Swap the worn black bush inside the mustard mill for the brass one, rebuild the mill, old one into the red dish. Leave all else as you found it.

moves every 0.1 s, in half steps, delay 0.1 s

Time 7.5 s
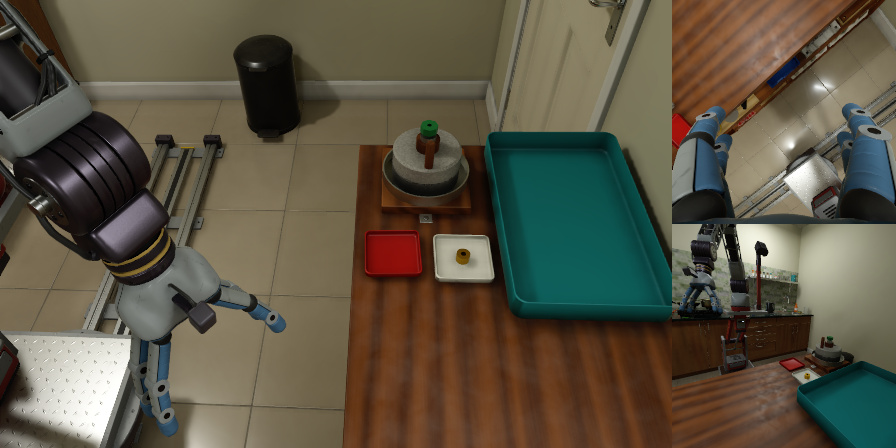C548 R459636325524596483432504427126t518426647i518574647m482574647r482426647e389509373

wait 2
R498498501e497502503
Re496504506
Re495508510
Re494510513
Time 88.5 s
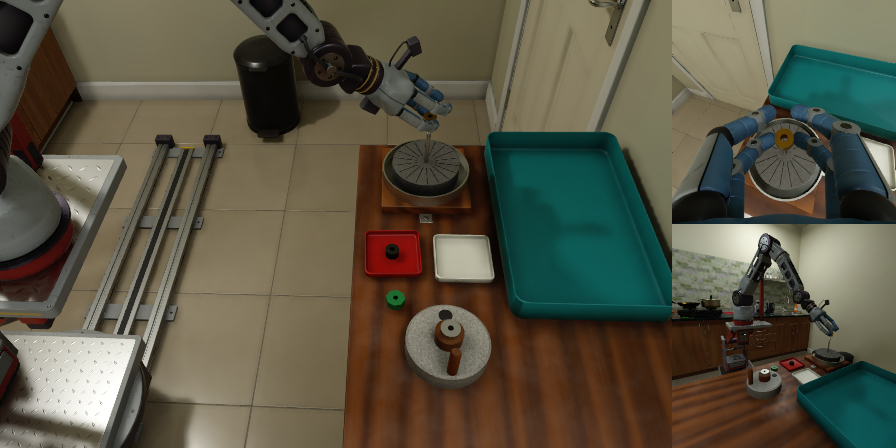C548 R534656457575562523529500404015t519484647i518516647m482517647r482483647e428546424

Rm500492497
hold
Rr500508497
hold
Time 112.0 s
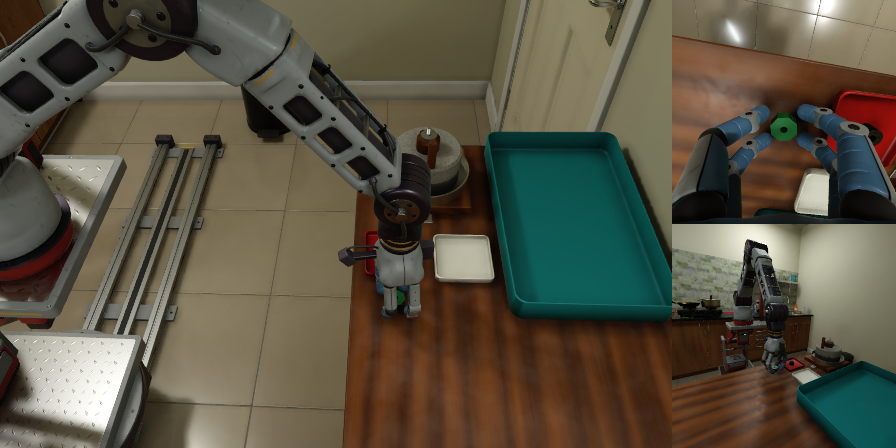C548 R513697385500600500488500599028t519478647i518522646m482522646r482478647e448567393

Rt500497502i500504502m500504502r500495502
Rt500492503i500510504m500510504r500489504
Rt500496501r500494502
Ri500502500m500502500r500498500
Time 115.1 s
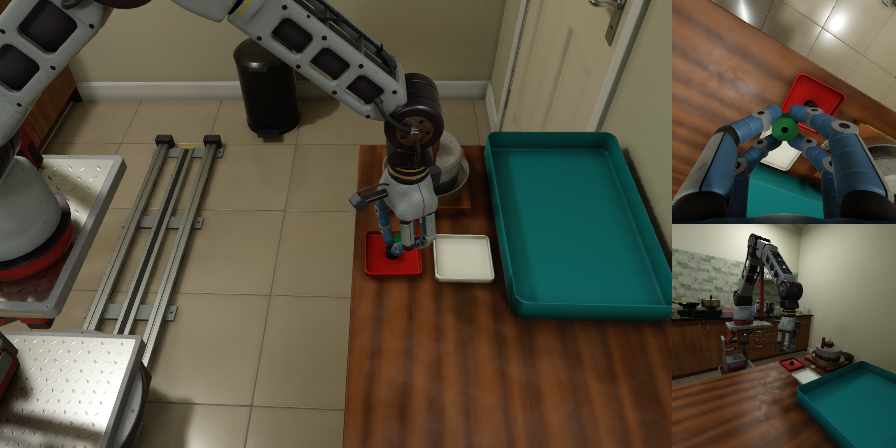C548 R517674400500600500454500589007t519490646i518513646m482511646r482490646e441557402

R518460558502462499500
R518462558500462500500
R516462558500462500500
R516464558500462500500
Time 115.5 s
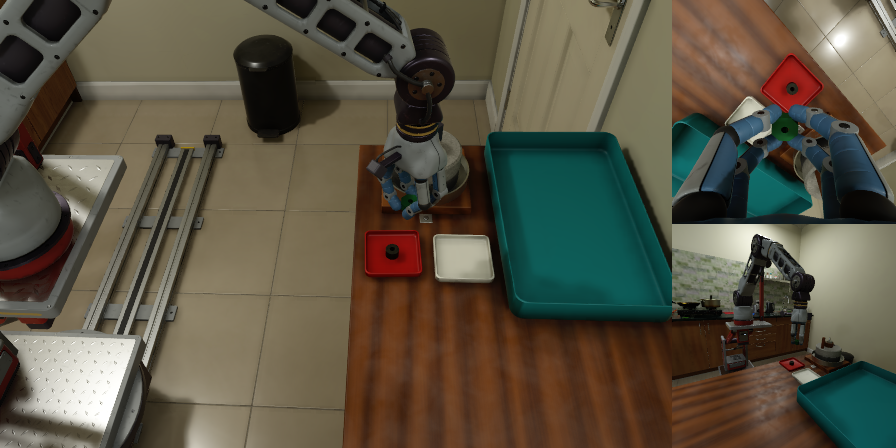C548 R521666412500600500431500573007t519490646i518513646m482511646r482490646e440556408

R516466560500462500500
R517472562500462500500
R517474562500462500500
R517480562500462500500
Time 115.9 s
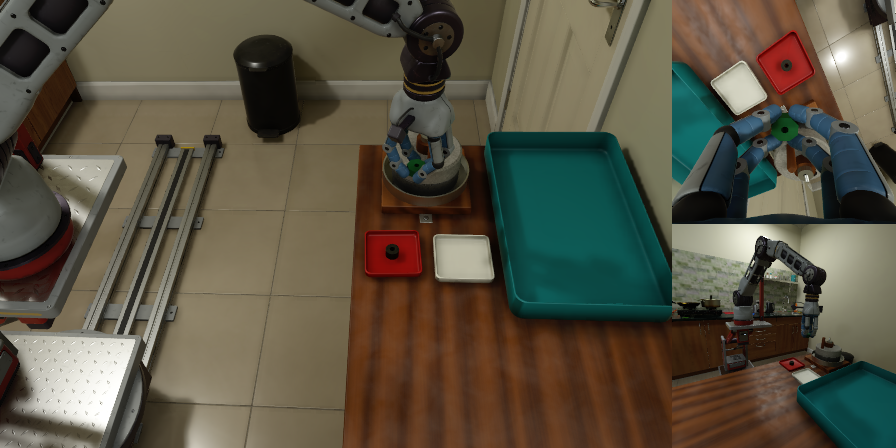C548 R524659425500600500414500550007t519490646i518513646m482511646r482490646e440556414

R518482564502462499500
R518488566502462499500
R518492566500462500500
R517496568500462500500
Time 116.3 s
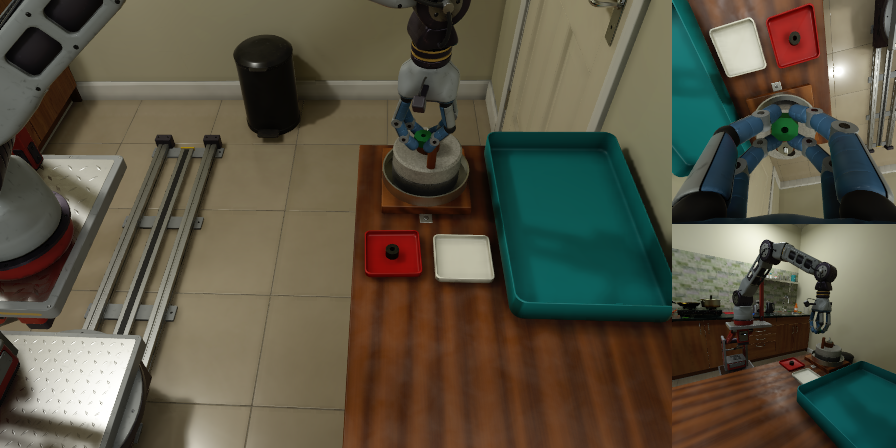C548 R528655439500600500403500524007t519490646i518513646m482511646r482490646e441559421

R518498566500464500500
R515506556500470500500
R511516541500478500500
R507524525502486499500
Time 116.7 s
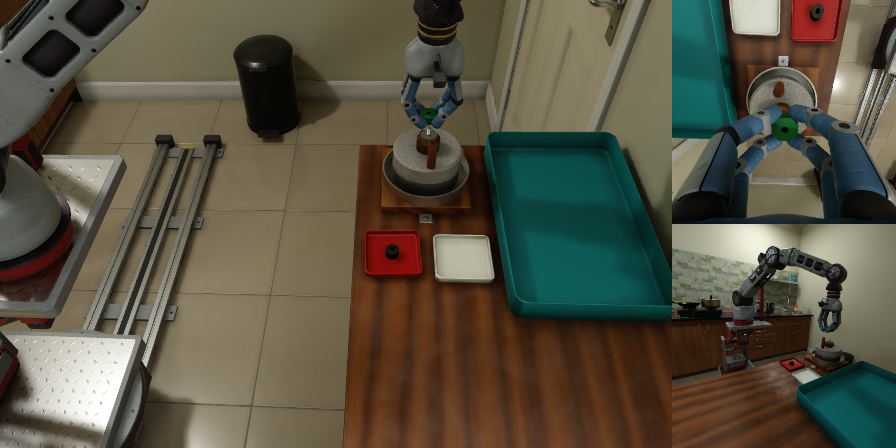C548 R532655452500600499400500498007t519490646i518513646m482511646r482490646e445566428

R504528511502492499500i501493498m501495498r501504499
R501518504
R501508502500500500500
hold
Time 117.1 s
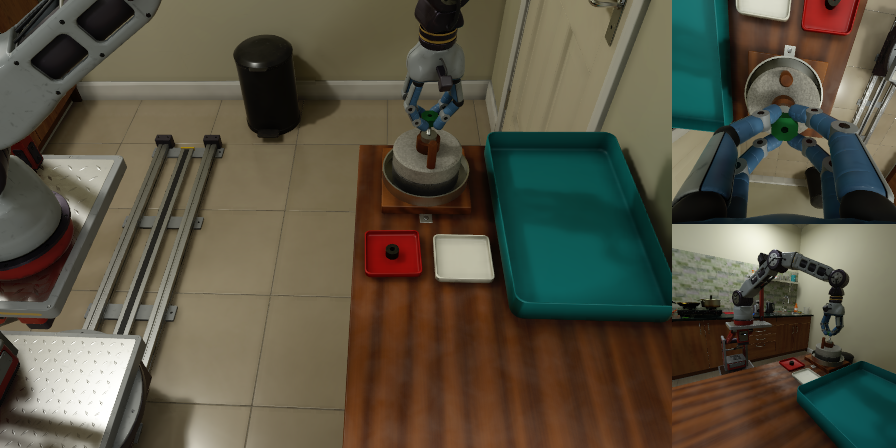C548 R533659456500600500400500491007t519490646i518513646m482511646r482490646e446569430

hold
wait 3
R501506502
R501512502
R501514502t499505498i501493497m501495498r501505498
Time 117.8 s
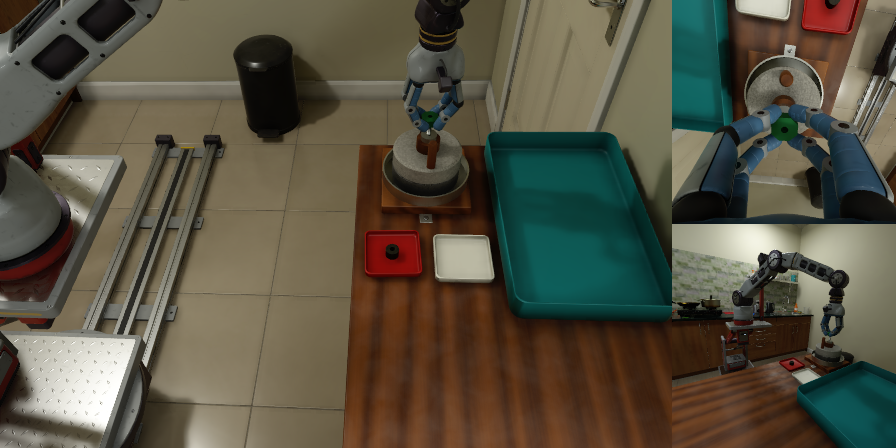C548 R533660456500600500400500491007t519490646i518513646m482511646r482490646e447570430

R500512500
R500514500
R500514500
hold
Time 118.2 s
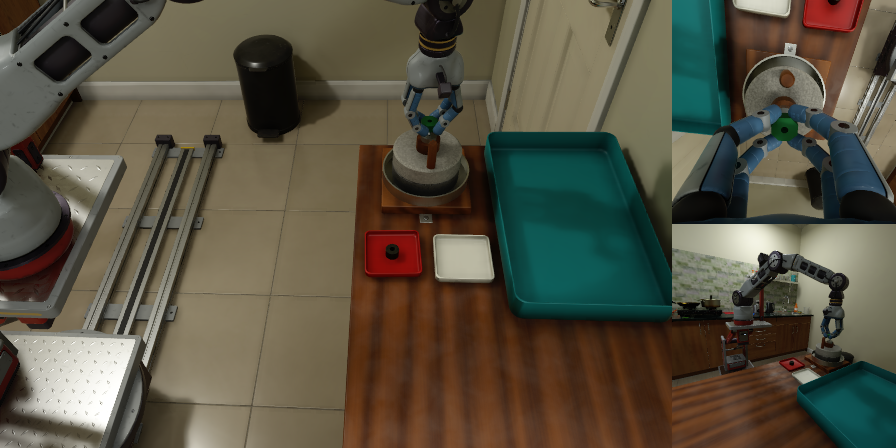C548 R533663456500600500400500491007t519490646i518513646m482511646r482490646e447571430

Ri501494498m501495499r501505498
hold
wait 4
R500502500500544500500
R500502500500588500500
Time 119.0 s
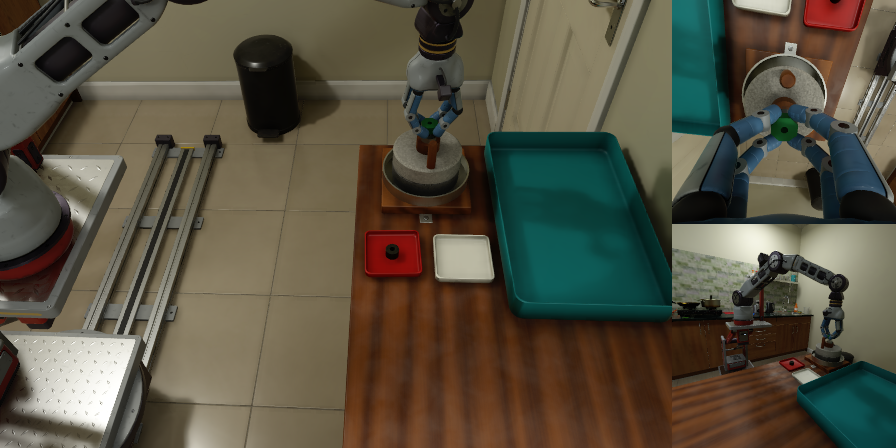C548 R533664456500600500400500491006t519490647i518513646m482510646r482490646e447571430

R500502500500604500500
R500502500500606500500
R500502500500606500500
R498502501500606500500
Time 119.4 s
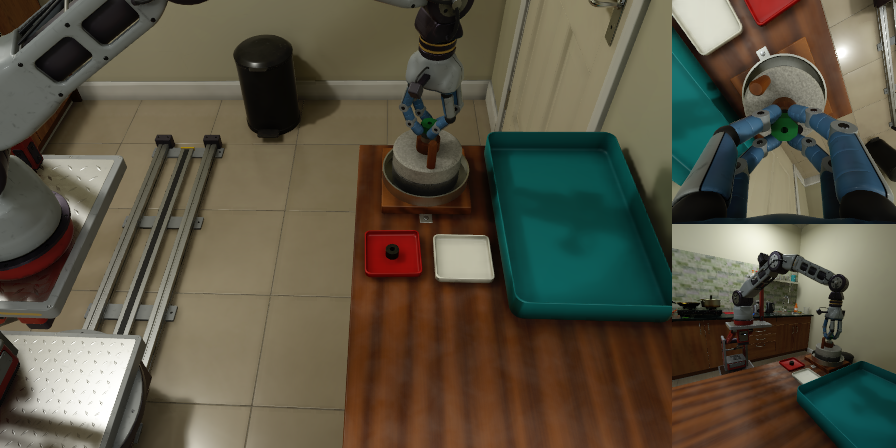C548 R533664456500600500418500557006t519490647i518512646m482510646r482490646e447571430

R498502501500606500500
R498502501500606500500
R500502500500606500500
R501500502501606502500
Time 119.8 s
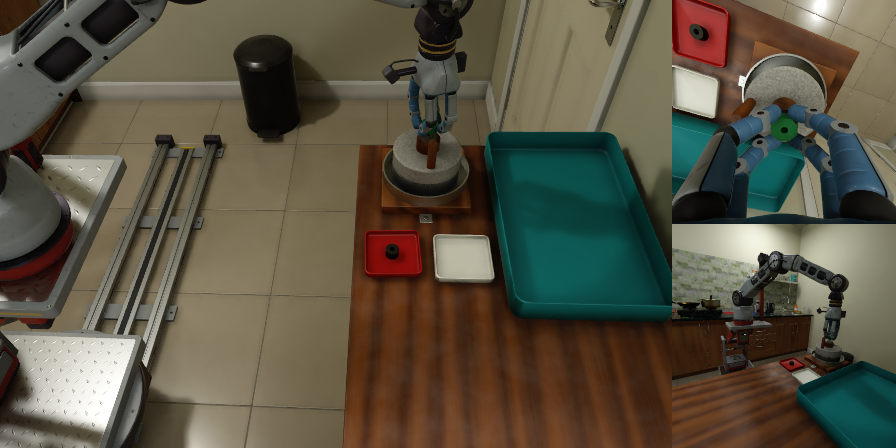C548 R533664456501600500482500598006t519490647i518512646m482510646r482490646e447571430

R499500503500606500500
R499502503500608500500
R501500502500608500500i501495498m501495498r501505498
R501500502500606500500
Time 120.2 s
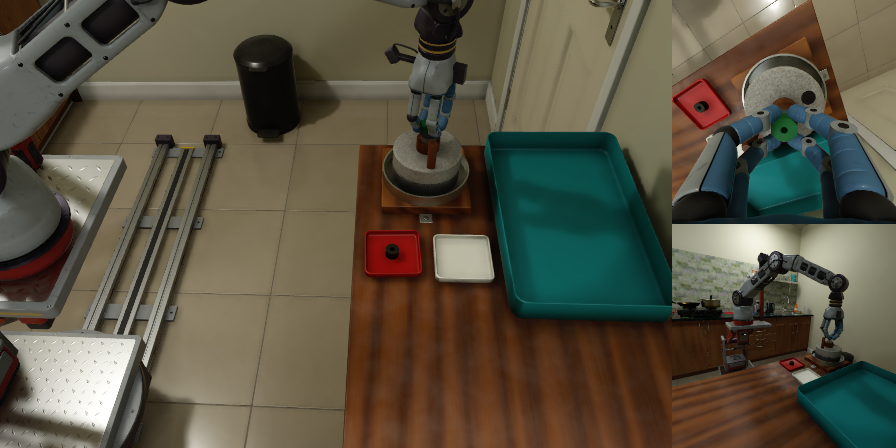C548 R533664456500600500557500582006t519490647i518512646m482510647r482490646e447571430

R501502502500606500500
R501500502500606500500
R501500502499606498500
R501500502499606498500
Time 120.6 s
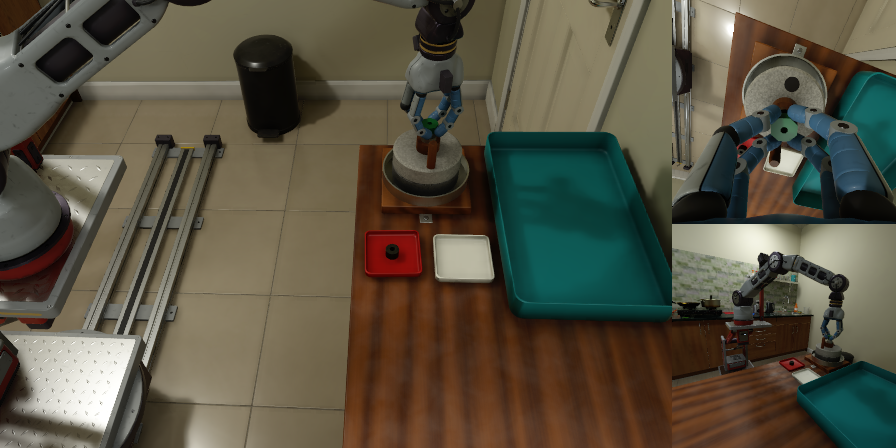C548 R533664456499600500598501518006t519490647i518512646m482510646r482490646e448572430

R501500502502606499500
R501500502502606499500
R501500502499606498500
R503500501499606498500
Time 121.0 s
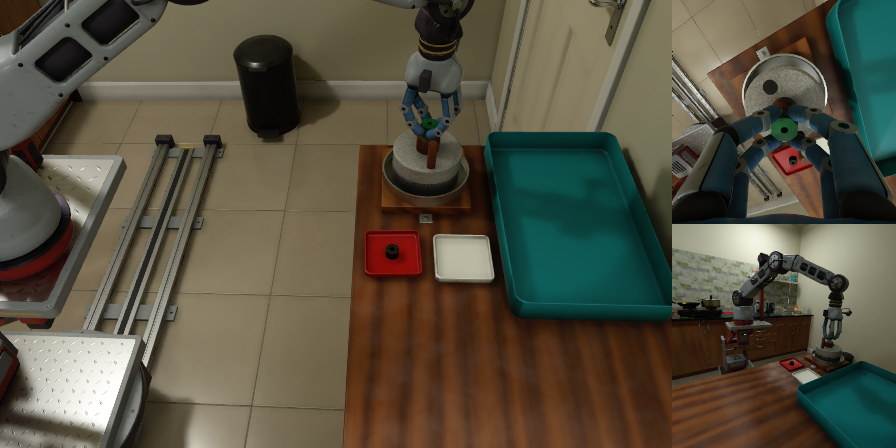C548 R533664456500600500582500443006t519490647i518512646m482511646r482490646e447571430

R503500501500606500500
R503500501500608500500
R502500499500608500500
R502500499500606500500
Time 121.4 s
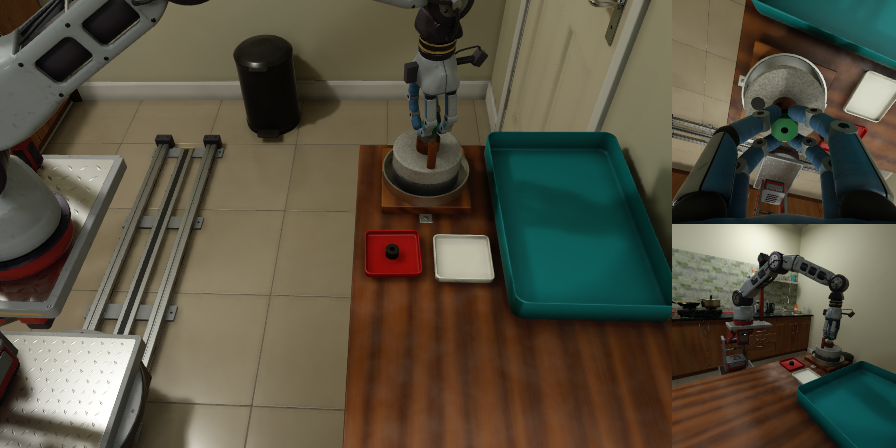C548 R533664456500600500518500402006t518490647i518512646m482511646r482490646e447572430

R500500500500606500500
R500500500499606498500
R500500500499606498500
R500500500500600500500
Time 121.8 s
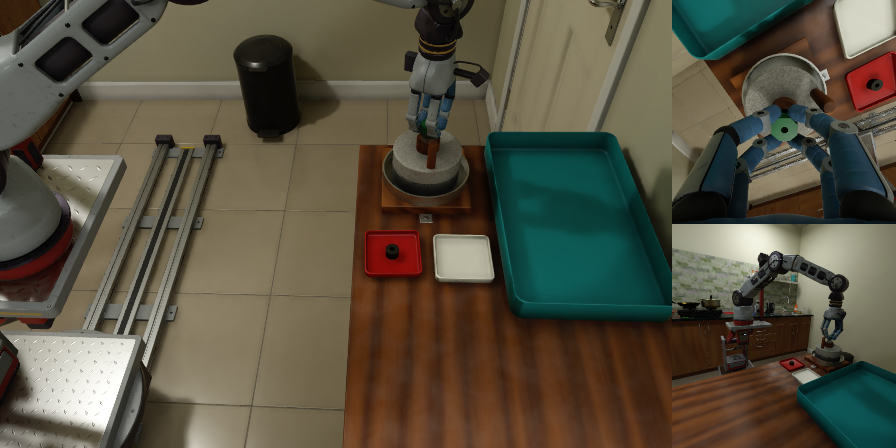C548 R533664456500600500443500417007t519490647i518513646m482511646r482490646e447571430

R500500500500564500500
hold
hold
hold
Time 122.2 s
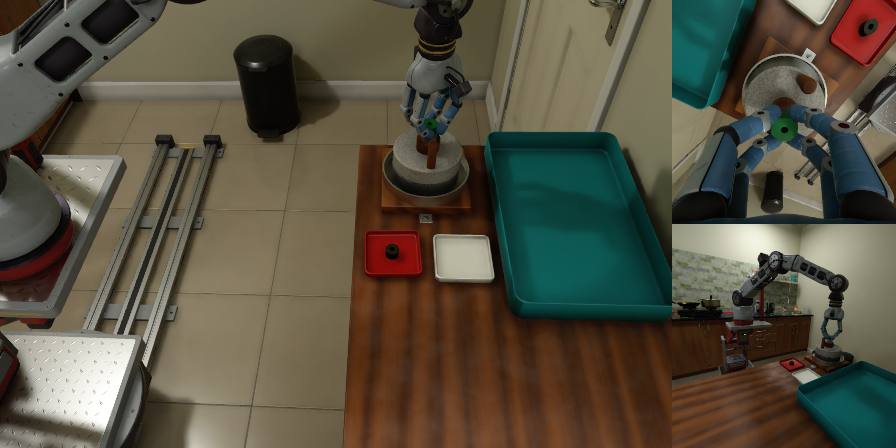C548 R533664456501600500412501453007t519490647i518513646m482511646r482490646e447571430

Rt500503499i501497499m501497499r501502499
R500498500501496502500t500501500i500499500m500500501r500501500
R499498498501488502500t500499500i500501500m500501500r500499500
R499498498500474500500
R499498498499442498500t500499500i500501500m500501500r500499500
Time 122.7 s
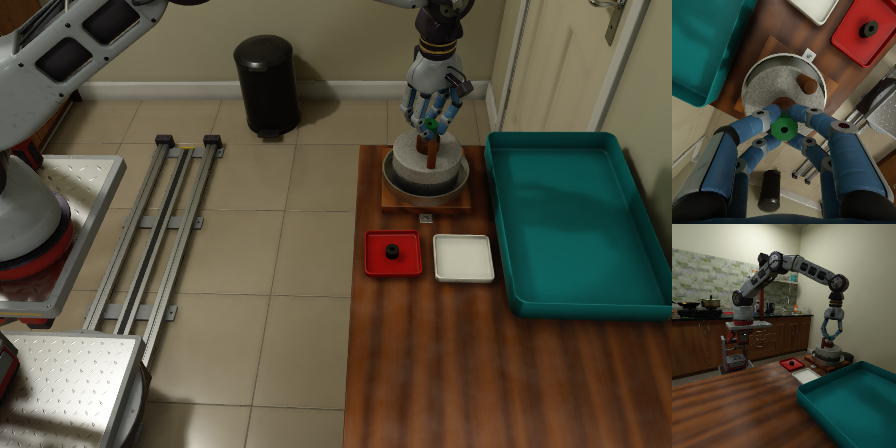C548 R533664456500600500414500449008t519489647i518513646m482511647r482489647e447571430

R500498500500408500500t500498500i500501500m500502500
R500500500500392500500t500494500i500505500m500506500r500497499
R500500500500390500500t499490499i500508500m500510499r500493499
R500500500500388500500t499490499i500506500m500510499
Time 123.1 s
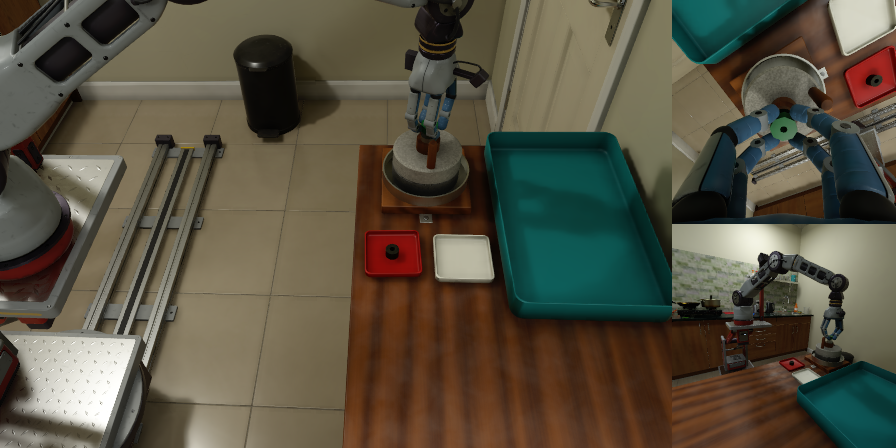C548 R533664456500600500456500410013t519486647i518515646m482513647r482487647e447571430

R500500500500388500500t500496500m500505500
R500500500500388500500i500500501m500501500
R500500500500388500500t500502501
R500500500500388500500i500499500m500498500
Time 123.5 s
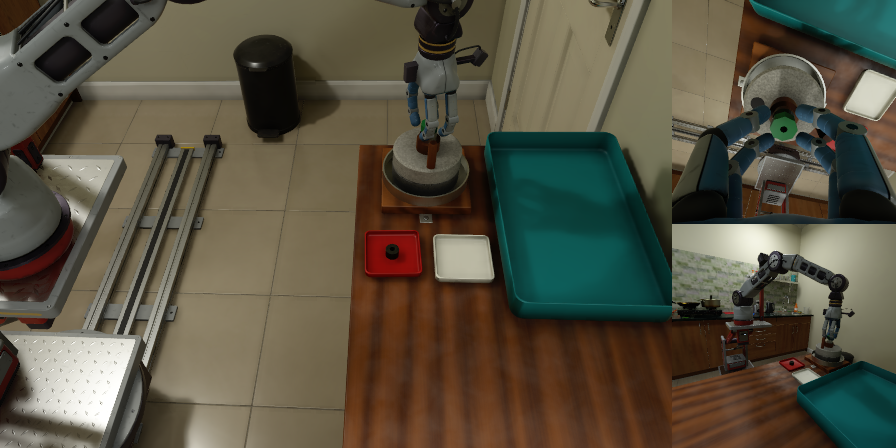C548 R533664456500600500536500407027t519478647i518521646m482522646r482480646e447571430

R500500500500388500500t500501500r500500501
R500500500501390502500
R500500500501390502500
R500500500500388500500
